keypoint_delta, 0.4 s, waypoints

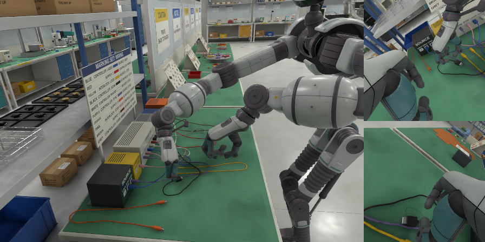R -68 641 885, 2 100 -1, 6 -2 -100, 10, tips 24 37 133, 26 80 136, 8 54 93. L 114 492 771, -1 100 -2, 100 1 3, 10, tips 24 -37 133, 26 -80 136, 9 -54 93. Base. Camera 675, -2 40 92, 100 5 0

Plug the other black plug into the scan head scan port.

R500509502497500496496501505t500499500i501500500m500500500 L500499502500500499500500499t500500500i500501500m500500500 B500500500
